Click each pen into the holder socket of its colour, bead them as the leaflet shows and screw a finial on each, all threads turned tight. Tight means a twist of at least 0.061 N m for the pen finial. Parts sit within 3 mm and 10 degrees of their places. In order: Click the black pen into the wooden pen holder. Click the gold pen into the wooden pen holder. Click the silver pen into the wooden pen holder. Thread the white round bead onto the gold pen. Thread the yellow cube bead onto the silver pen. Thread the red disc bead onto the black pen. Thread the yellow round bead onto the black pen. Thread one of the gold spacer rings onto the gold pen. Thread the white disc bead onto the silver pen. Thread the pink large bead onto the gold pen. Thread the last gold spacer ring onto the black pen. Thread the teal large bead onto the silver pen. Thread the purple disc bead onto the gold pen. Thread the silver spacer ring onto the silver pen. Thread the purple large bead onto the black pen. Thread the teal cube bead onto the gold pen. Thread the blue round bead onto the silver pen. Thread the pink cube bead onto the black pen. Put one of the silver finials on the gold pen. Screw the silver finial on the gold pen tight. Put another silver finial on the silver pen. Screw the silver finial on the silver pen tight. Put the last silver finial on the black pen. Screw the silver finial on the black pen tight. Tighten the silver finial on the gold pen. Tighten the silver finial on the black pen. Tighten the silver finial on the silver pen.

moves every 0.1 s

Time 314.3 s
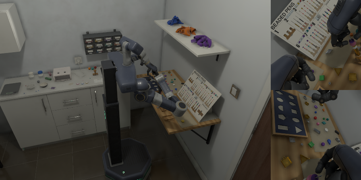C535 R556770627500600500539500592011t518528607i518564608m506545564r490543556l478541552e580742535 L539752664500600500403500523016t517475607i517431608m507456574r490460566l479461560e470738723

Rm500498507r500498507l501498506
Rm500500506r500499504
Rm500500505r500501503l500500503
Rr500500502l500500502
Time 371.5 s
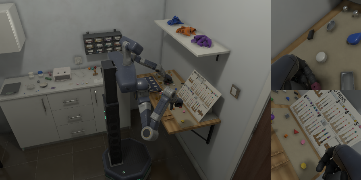C535 R573752549500600500569500573013t517527606i518566608m506543574r490540566l479539559e524756487 L585804711500600500404500471003t517467607i518441608m506456574r490460566l478460559e488727725

Lt500501499i500501499
Lt500498498i500502498m500500498r500499498l501500499
Lm501500497r500500497l501500497
Lt501496499i501503499
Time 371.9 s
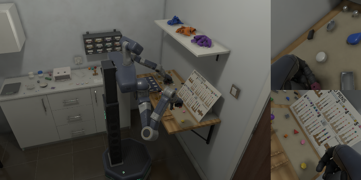C535 R573752549500600500569500573013t517527606i518566608m506543574r490540566l479539559e524756487 L585804711500600500404500471002t517467606i518442607m506456572r490460564l479460557e488727725

Lm500500497r500500497
Li501504499m500500497r500500497l500500498
L499498500t500497499m500500497l500500498
L499492500m500500497r500500497l500500498
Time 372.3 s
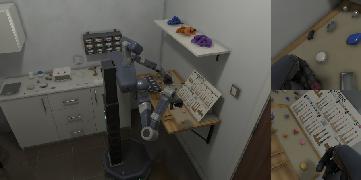C535 R573752549500600500569500573013t517527606i518566608m506543574r490540566l479539559e524756487 L585803711500600500404500471002t518466606i519442608m507456568r491460561l479460555e488727725

L499484498
L497477490
L495473480500499500500m500499498r499499499l500499499
L492474468e504488500
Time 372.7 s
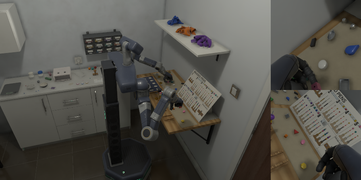C535 R573752549500600500569500573013t517527606i518566608m506543574r490540566l479539559e524756487 L584793705500600500405500470002t518466606i519442608m506456566r490460559l479460553e487723726

L490478459500499500500e509488499
L490479455500498500500r500498499e512491499
L490479455e516493497
L489479455500499501500e521491496
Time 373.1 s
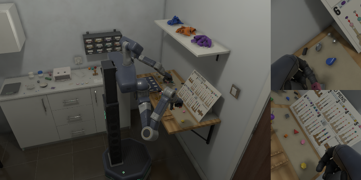C535 R573752549500600500569500573013t517527606i518566608m506543574r490540566l479539559e524756487 L579784686500600500405501468003t518466606i519442608m506455565r490458558l478459553e491719725

L489479456500498501500e523491496
Re499498498 L490479456e528492493
L490479455500498500500e533491490
L489479455e535490488
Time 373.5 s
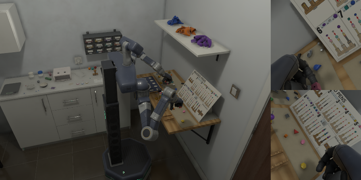C535 R573752549500600500569500573013t517527606i518566608m506543574r490540566l479539559e524755486 L575775666501600500406501465003t518466606i519442608m506455565r490458558l478459553e503715722

L489480455500498501500e539490484
L490480455e542489478
L490480455500498500500e542488474
L489480455e541489470
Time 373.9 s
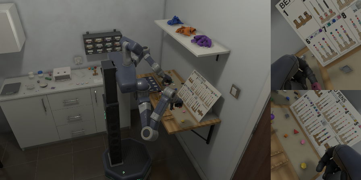C535 R573752549500600500569500573013t517527606i518566608m506543574r490540566l479539559e524756487 L571766646501600500407501462003t518466606i519442608m506455565r490458558l478459553e521710713

L489481455500499500500e540489466
L489484454500498501500e540490460
L488488453e535481455
L488492452500499500500e530478451
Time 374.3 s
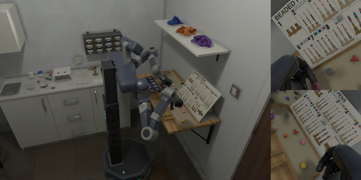C535 R573752549500600500569500573013t517527606i518566608m506543574r490540566l479539559e524756487 L567760625500600501408500461003t518466606i519442608m506455565r490458558l478459553e539703695

L489495453500498500500e527486449
L489497457e523497452
L490500463e515494458
L493503474499500500500e506487470
